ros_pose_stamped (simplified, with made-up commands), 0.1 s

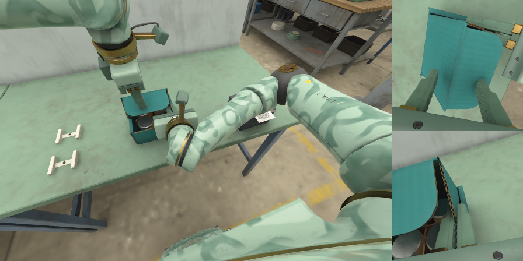R 525 -61 87, 94 -3 -33, -4 -100 -3, 2. L 523 13 164, 18 -1 -98, -98 1 -18, 54. Base. Head -20 54. Camera 189 -25 421, 55 -20 -81, -34 -94 0
right_pose: {position: {x: 0.5254, y: -0.0607, z: 0.0868}, orientation: {x: 0.816, y: -0.024, z: 0.577, w: 0.000}}
right_gripper: {position: 0.0023}
left_pose: {position: {x: 0.5225, y: 0.0127, z: 0.1644}, orientation: {x: -0.701, y: 0.707, z: -0.066, w: 0.060}}
left_gripper: {position: 0.0537}
base: {forward: 0.0000, left: 0.0000, turn_left: 0.000}
head: {pan: -0.348, tilt: 0.944}

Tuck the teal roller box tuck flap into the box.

right_pose: {position: {x: 0.5252, y: -0.0610, z: 0.0883}, orientation: {x: 0.815, y: -0.025, z: 0.579, w: 0.001}}
right_gripper: {position: 0.0005}
left_pose: {position: {x: 0.5266, y: 0.0132, z: 0.1498}, orientation: {x: -0.702, y: 0.707, z: -0.065, w: 0.059}}
left_gripper: {position: 0.0541}
base: {forward: 0.0000, left: 0.0001, turn_left: 0.000}
